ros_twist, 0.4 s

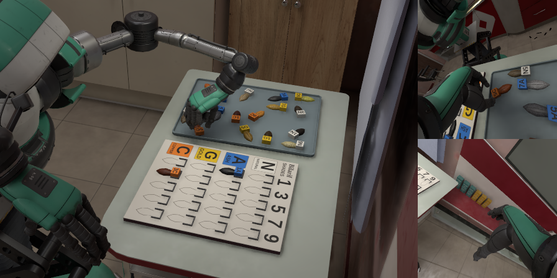R 420 -351 328, 0 0 -100, 100 0 0, 96, tips 15 -12 123, 21 106 124, 4 106 125, -13 107 122, -28 104 102. L 432 349 41, -5 -2 -100, 86 50 -5, 17, tips 15 -24 125, 15 -69 125, 7 -44 74, -10 -40 66, -22 -39 59. Base. Camera 752 -830 950, -19 76 -62, 97 26 2

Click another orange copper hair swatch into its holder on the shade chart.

right_twist: {linear: {x: 0.000, y: 0.000, z: 0.000}, angular: {x: 0.00, y: 0.00, z: 0.00}}
right_gripper: {position: 0.096}
right_thumb: {thumb_x: 0.000, thumb_y: 0.000, thumb_z: 0.000}
right_index: {index_x: 0.000, index_y: 0.000, index_z: 0.000}
right_middle: {middle_x: 0.000, middle_y: 0.000, middle_z: 0.000}
right_ring: {ring_x: 0.000, ring_y: 0.000, ring_z: 0.000}
right_little: {little_x: 0.000, little_y: 0.000, little_z: 0.000}
left_twist: {linear: {x: -0.006, y: 0.012, z: -0.038}, angular: {x: 0.00, y: 0.00, z: 0.00}}
left_gripper: {position: 0.009}
left_thumb: {thumb_x: 0.000, thumb_y: -0.015, thumb_z: 0.000}
left_index: {index_x: -0.001, index_y: 0.010, index_z: 0.000}
left_middle: {middle_x: 0.000, middle_y: 0.000, middle_z: 0.000}
left_ring: {ring_x: 0.000, ring_y: 0.000, ring_z: 0.000}
left_little: {little_x: 0.000, little_y: 0.000, little_z: 0.000}
cmd_vel: {linear: {x: 0.000, y: 0.000}, angular: {z: 0.000}}
